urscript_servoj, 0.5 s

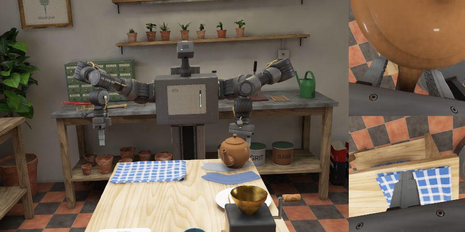R joints 128 44 -125 95 -75 19 47, 563 -395 1002, 15 0 -99, -99 1 -15, 0. L joints 118 38 -118 120 -65 7 -39, 491 245 919, 12 -8 -99, -49 -87 1, 56. Torso joints 650. Camera 2132 -11 1501, -97 -3 -24, -2 100 -5
servoj([2.2295, 0.7766, -2.1830, 1.6585, -1.3006, 0.3320, 0.8229]) # right
rq_move(255) # right
servoj([2.0526, 0.6586, -2.0575, 2.0918, -1.1316, 0.1298, -0.6848]) # left
rq_move(125) # left
set_torso([0.650])

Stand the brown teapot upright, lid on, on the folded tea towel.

servoj([2.2290, 0.7764, -2.1832, 1.6577, -1.3004, 0.3323, 0.8224]) # right
servoj([2.0286, 0.6563, -2.0613, 2.0875, -1.1224, 0.1050, -0.6890]) # left
rq_move(218) # left
